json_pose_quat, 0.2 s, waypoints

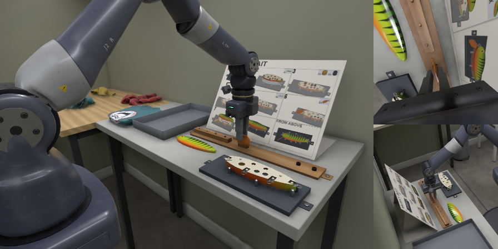R 612 -50 48, 0 0 -100, 100 1 0, 16. Base. Camera 40 -438 332, 62 71 -33, 74 -67 -6
{"arm": {"position": [0.612, -0.050, 0.048], "rotation": [0.001, 0.705, 0.710, 0.002], "gripper": 0.016}, "base": [0.000, 0.000, 0.000]}

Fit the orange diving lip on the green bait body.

{"arm": {"rotation": [0.001, 0.708, 0.707, 0.001], "gripper": 0.000}}
